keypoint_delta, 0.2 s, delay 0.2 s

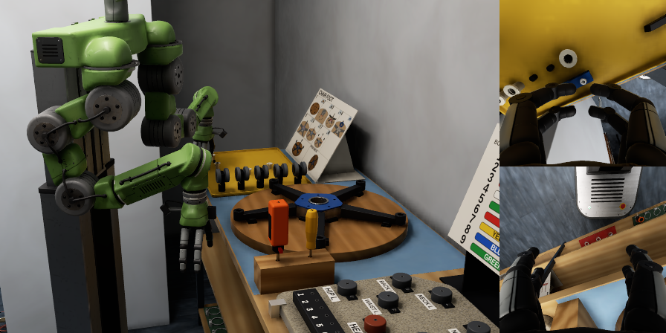R -144 723 1452, 0 100 0, 15 0 99, 126, tips 18 -74 147, 18 74 147, -18 74 147, -18 -74 147. L -192 748 2306, -9 100 2, -29 0 -96, 18, tips 19 17 131, 18 -17 130, -18 -17 130, -18 17 131. Base. Camera 782, 0 32 95, 100 1 0

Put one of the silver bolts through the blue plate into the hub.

R500500500500500500500500500 L499512500501499495504499504t500500500i500500500m500500500r500500500 B500500500
